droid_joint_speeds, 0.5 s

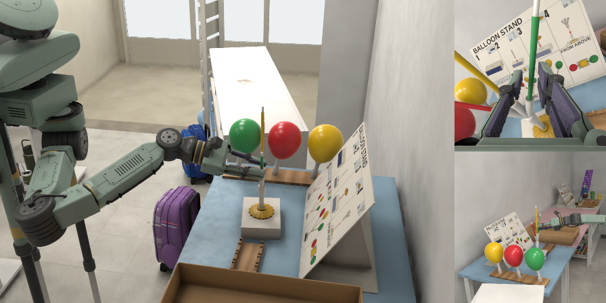R joints 71 86 -77 131 -147 56 95, 812 1 221, 95 18 -25, 4 -87 -49, 24. Torso joints 619. Base. Camera 1059 -1065 877, -26 84 -48, 96 29 -2

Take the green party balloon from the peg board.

[0.13, 0.15, 0.15, 0.26, 0.17, 0.17, 0.05, 0.80, 0.001, 0.000, 0.000, 0.000]
